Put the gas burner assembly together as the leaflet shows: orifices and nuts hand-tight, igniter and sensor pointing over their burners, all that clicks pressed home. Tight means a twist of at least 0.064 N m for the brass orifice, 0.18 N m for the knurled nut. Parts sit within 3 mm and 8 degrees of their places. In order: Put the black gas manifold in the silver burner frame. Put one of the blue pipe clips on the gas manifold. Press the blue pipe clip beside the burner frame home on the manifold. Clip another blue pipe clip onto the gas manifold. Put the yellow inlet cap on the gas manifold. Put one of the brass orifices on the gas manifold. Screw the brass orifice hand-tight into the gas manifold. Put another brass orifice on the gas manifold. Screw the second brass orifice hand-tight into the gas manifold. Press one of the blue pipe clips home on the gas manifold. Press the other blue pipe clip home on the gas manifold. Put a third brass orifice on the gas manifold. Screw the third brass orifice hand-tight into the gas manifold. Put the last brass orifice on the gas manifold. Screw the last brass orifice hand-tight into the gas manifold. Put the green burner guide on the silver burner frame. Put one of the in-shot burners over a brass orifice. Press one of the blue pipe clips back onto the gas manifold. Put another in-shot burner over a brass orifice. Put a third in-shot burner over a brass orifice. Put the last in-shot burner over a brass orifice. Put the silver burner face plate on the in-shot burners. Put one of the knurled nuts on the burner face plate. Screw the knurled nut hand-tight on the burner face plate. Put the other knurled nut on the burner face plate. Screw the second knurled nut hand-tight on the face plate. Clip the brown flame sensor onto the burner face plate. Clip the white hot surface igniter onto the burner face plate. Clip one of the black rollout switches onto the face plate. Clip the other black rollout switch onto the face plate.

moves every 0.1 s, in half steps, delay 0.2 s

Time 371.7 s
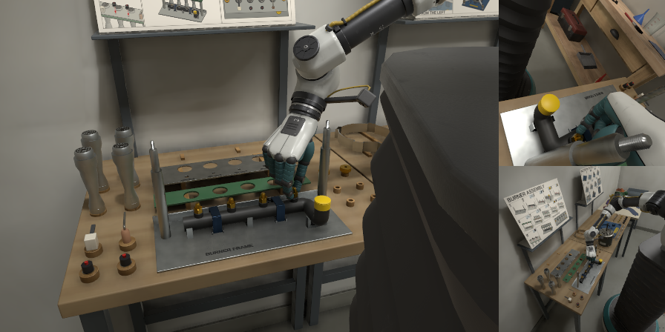C526 R519582392500600500439500421004t513532624i516560624m507544567r490540560l478540554e588480396

R498498496500432500500
R496498496500408500500
R497496497500402500500t501501499
R498496496500394500500t500501499
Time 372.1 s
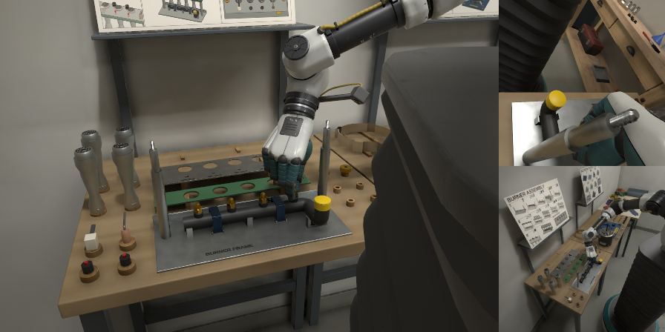C526 R519582392500600500463500407005t513532624i516560624m507544567r490540560l478540554e587487394

R500496497501386499500t500502499
R500496497501388499500t502501500i500502500m500500507r500500506l501499506
R499496499501426499500t502504499i500497499m500500506r500501505l501499505
R500498497500476497500t502508498i501493498m500500501r500501501l500500501
